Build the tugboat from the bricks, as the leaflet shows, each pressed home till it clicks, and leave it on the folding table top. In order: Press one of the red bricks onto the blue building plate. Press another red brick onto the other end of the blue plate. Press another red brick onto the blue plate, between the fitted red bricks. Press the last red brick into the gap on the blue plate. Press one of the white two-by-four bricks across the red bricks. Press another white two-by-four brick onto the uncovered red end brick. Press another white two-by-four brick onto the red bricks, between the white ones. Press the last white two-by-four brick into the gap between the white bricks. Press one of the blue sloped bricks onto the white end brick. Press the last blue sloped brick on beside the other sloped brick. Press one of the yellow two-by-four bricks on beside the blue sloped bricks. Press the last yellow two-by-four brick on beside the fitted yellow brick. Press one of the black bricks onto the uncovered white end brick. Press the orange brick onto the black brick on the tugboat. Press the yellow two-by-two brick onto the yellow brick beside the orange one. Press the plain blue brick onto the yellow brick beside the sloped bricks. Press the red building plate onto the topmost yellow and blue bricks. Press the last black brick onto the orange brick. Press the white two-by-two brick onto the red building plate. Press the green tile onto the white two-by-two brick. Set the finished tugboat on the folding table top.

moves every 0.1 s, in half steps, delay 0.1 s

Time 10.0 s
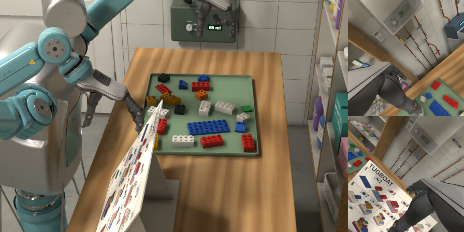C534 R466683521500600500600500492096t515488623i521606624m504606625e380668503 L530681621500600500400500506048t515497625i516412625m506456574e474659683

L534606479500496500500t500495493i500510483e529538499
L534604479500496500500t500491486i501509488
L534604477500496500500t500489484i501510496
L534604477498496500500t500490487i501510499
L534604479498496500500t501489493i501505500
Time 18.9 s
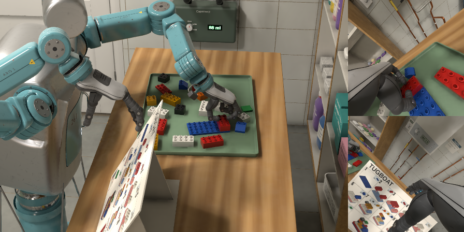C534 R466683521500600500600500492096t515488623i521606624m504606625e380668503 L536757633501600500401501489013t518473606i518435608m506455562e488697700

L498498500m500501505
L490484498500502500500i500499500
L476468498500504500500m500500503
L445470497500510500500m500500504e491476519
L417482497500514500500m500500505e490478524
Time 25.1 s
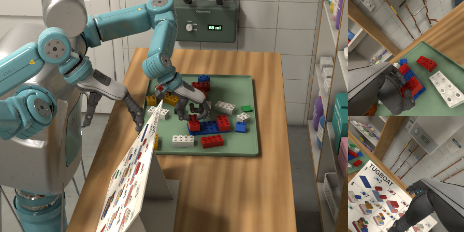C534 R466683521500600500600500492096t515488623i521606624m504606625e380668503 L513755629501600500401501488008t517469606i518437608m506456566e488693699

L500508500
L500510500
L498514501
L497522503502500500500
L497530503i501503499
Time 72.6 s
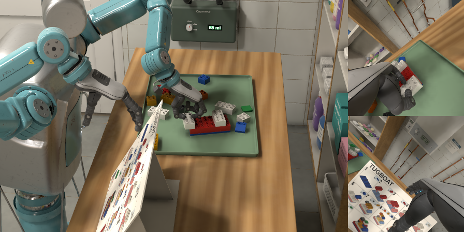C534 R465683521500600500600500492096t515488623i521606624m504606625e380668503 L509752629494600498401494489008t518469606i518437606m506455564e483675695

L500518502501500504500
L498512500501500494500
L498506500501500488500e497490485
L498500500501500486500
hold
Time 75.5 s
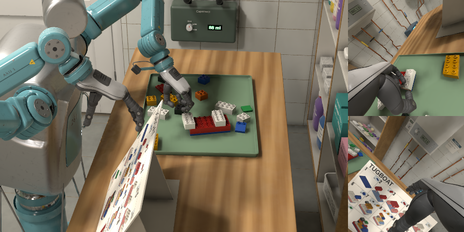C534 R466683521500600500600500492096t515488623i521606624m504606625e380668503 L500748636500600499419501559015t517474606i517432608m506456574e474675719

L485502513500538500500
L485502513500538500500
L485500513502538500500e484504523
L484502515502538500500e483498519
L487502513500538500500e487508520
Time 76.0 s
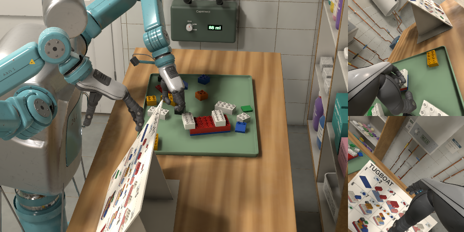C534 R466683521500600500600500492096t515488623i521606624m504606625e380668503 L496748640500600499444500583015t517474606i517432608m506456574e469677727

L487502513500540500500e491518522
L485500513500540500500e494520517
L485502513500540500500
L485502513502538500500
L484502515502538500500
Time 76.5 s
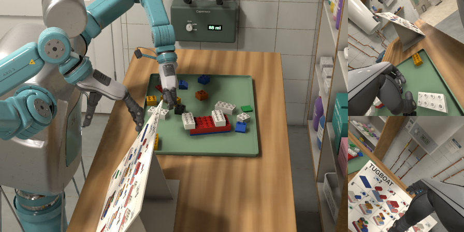C534 R465683520500600500600500492096t515488623i521606624m504606625e380668503 L492748643500600499477501597015t517474606i517432608m506456574e466681733

L485500513500540500500
L485500513500540500500
L485502513500540498500
L487502513500538498500
L487502513500538500500e507512496
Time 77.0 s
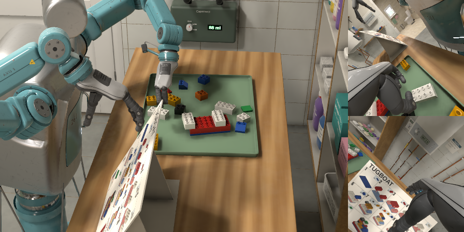C534 R466683521500600500600500492096t515488623i521606624m504606625e380668503 L488748647500600500512500599015t517474606i517432608m506456574e467689735

L485502513500538500500e508508494
L487506511500534500500
L490516508500524500500
L495516505500514500500
hold
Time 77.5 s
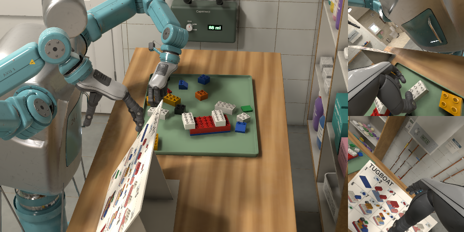C534 R466683521500600500600500492096t515488623i521606624m504606625e380668503 L485751649500600499540501592015t517474606i517432608m506456574e469692735

L500502500
hold
hold
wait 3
L500514500
L500528498502500500500
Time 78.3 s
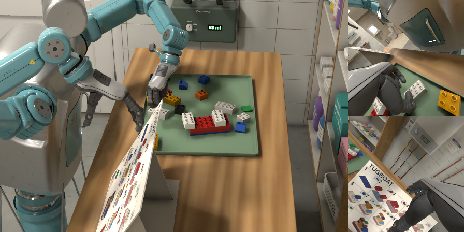C534 R465683521500600500600500492096t515488623i521606624m504606625e380668503 L485752649500600499541500591015t517474606i517432608m506456574e469693735

L500530498
L500524500
L500518502
L500510500
L500504500
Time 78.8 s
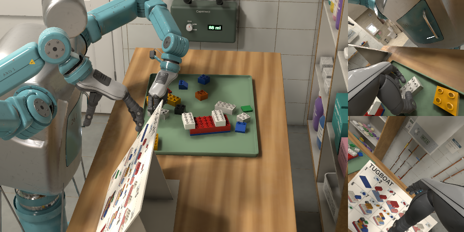C534 R466683521500600500600500492096t515488623i521606624m504606625e380668503 L485758649500600500541500591015t517474606i517432608m506456574e470696734

hold
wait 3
Lt501495500i501505500
hold
Li500505500
Lt500502500i500501499
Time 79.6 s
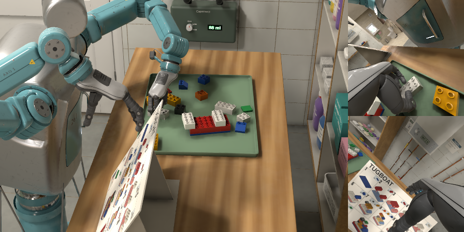C534 R466683521500600500600500492096t515488623i521606624m504606625e380668503 L485758649500600500541500591011t517472607i518435608m506456574e470696734

Lt500499499i500503498m500500499
Lt500496498i501505498m500500497
Lt500495498i501506498
Lt500499500i500501501m500500502
Lm500500503
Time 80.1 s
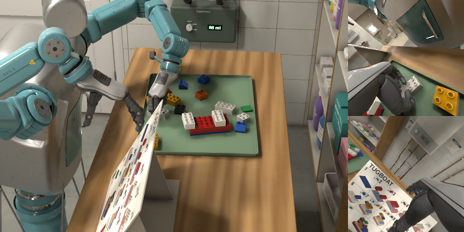C534 R466683521500600500600500492096t515488623i521606624m504606625e380668503 L485758649500600500541500591008t517470606i518438607m506456571e470696734

Lt500497499i500502499m500500501
Lt501495498i501505498m500500497
Lt500497499i500503498
Lt500499499i500502499m500500497
Lm500500497
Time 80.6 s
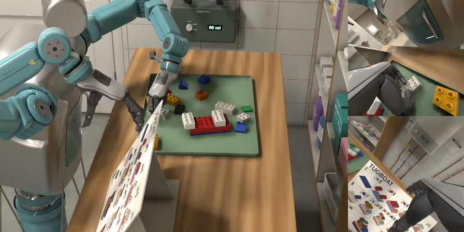C534 R466683521500600500600500492096t515488623i521606624m504606625e380668503 L485758649500600500541500591007t518469606i518438608m507457570e470696734

Lm500500497
Lm500500497
L500498500
L500492500
L505480497500498500500e498484500
L513468491500496500500
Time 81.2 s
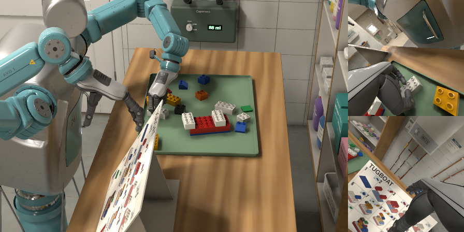C534 R466683521500600500600500492096t515488623i521606624m504606625e380668503 L485757649500600500541500591007t518469606i518437608m507457567e470696734

L529458480500488500500
L549452468500480500500
L565452460498474500500
L572456456498470500500e522470460
L577468453500468498500
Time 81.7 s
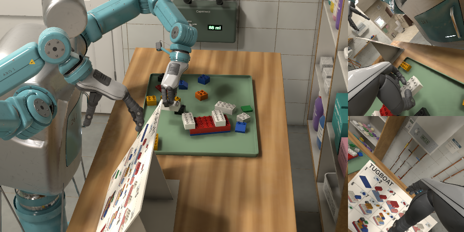C534 R466683521500600500600500492096t515488623i521606624m504606625e380668503 L496745642500600500525500597007t518469606i518437608m507457567e473690729

L579484451500468498500
L579494451498466500500m500499499
L579498451498466500500t500498499i501503498e526488444
L566502458500472498500i501504498m500499498
L548508470500480498500t500497499m500499497
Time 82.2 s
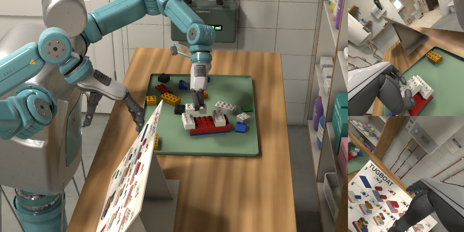C534 R466683521500600500600500492096t515488623i521606624m504606625e380668503 L517742629499600500496500600008t518469606i518437608m507456566e480685715

L528512484499488498500i501505498
Lt500496498
Lt500495498i501507498
hold
hold
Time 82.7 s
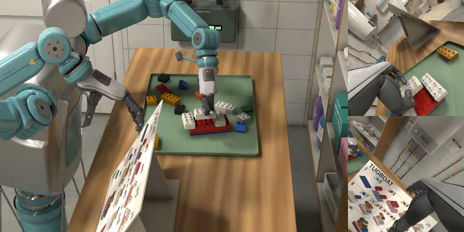C534 R466683521500600500600500492096t515488623i521606624m504606625e380668503 L522744626501600499488501599008t517469607i518438608m507455563e483685709

L500500500
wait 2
L500508500500500508500
L500518500498498516500
L500518500499498512500
L500512500
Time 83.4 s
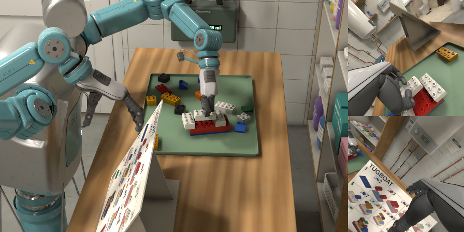C534 R466683521500600500600500492096t515488623i521606624m504606625e380668503 L522746626494600499487501599008t517469607i518438608m507455563e484688709

L502506499
L504502499
L504500501
hold
L502502500500500498500
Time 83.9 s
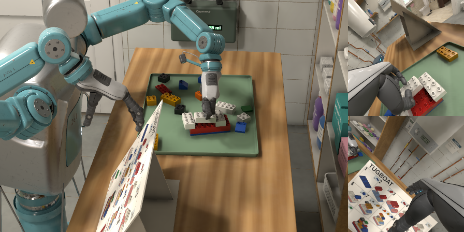C534 R466683521500600500600500492096t515488623i521606624m504606625e380668503 L522747626493600499487500599008t517469607i518438608m507455563e484689708

L500504500501500496500
L498506500501500494500
L498506500500500492500
L498508500
L496512499501500496500
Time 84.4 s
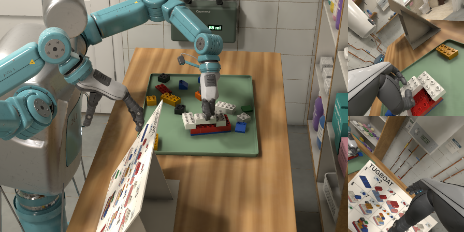C534 R466683521500600500600500492096t515488623i521606624m504606625e380668503 L522748626497600499487500599008t517469607i518438608m507455563e484688709

L498514501e498494500
L500512500500500498500
L500508500
hold
hold
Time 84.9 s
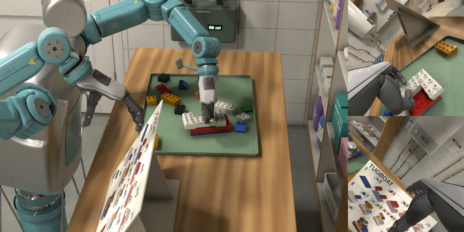C534 R465683521500600500600500492096t515488623i521606624m504606625e380668503 L522751626500600500487500599008t517469607i518438608m507455563e484688709

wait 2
L500506500
L500512502
L499522504498502501500
L499534504
L499538506499500504500
L499540506499500504500
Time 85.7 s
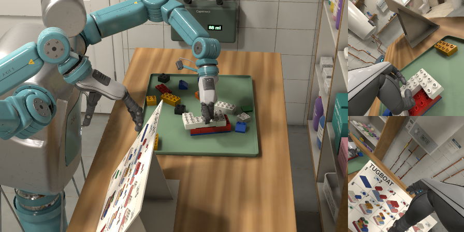C534 R465683521500600500600500492096t515488623i521606624m504606625e380668503 L522752626500600498488502599008t518469606i518438607m507455563e484690710

L499536504505502503500
L499534504510502502500
L500526502
L498516501504500501500
L498506500
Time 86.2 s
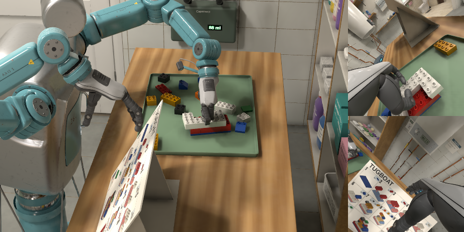C534 R465683521500600500600500492096t515488623i521606624m504606625e380668503 L522752626499600499488501599008t518469606i518437607m507455563e484690709

L498498500500500500500
L498498500
hold
Lt501496498i501504498m500500499
Lt500497498i500503498m500501500
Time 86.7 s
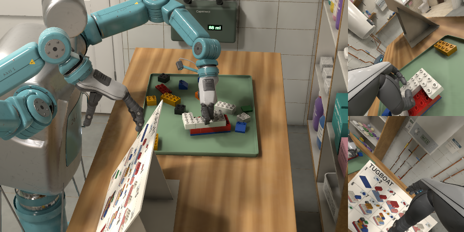C534 R465683521500600500600500492096t515488623i521606624m504606625e380668503 L522752626499600499488501599008t518470607i518438608m507455563e484690709

Lt500498499i500502499m500500501
Lt500499500i500501500m500500501
Lt500501500i500499500
Lt500502500
Lt500503500i500498500
Lt500504500i500495500m500500501
Li499495500m500501505
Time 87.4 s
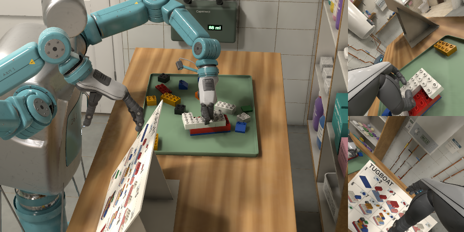C534 R466683521500600500600500492096t515488623i521606624m504606625e380668503 L522752626499600499488501599011t518472607i518437608m507455564e484690709

Lm500500506
Lm500500506
Lm500500505
L502496500m500501504
L504482507500504500500m500501503
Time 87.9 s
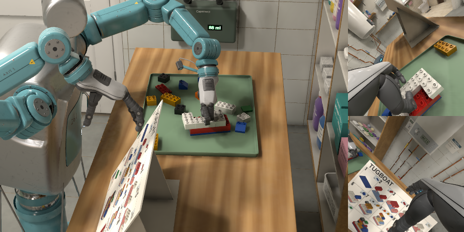C534 R466683521500600500600500492096t515488623i521606624m504606625e380668503 L522752626499600499488501599015t518474607i517432608m507455571e484690709

L510468519500510500500e497492505
L522474536500520500500
L533490553500530500500
L537500560500536500500
L537502562500538500500
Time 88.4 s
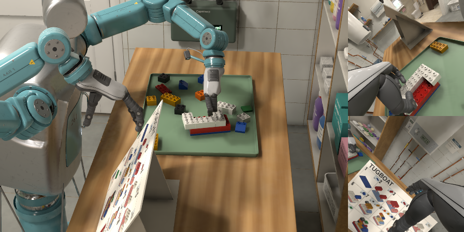C534 R466683521500600500600500492096t515488623i521606624m504606625e380668503 L526747633499600499502501600015t518474607i517432608m507457574e484692711

L537502560502536499500
L537504560502536499500e514514468
L537508560502536499500e514512460
L534510557500534500500
L524518545500526500500
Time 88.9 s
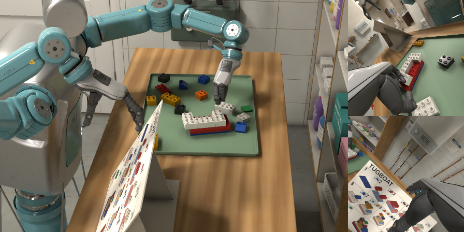C534 R465683521500600500600500492096t515488623i521606624m504606625e380668503 L536747650500600500535500594015t518474607i517432608m507457574e487698705

L516522528502518500500
L509514514502510499500
hold
hold
hold
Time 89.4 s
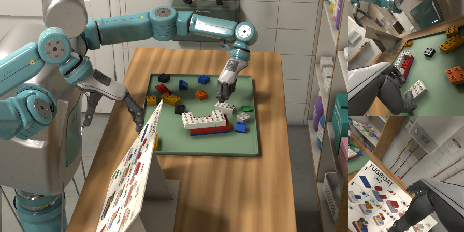C534 R466683521500600500600500492096t515488623i521606624m504606625e380668503 L540751657500600500549500587015t518474607i517432608m507457574e489702698

hold
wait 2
L500516500
L499530498
L499532498
L500524500
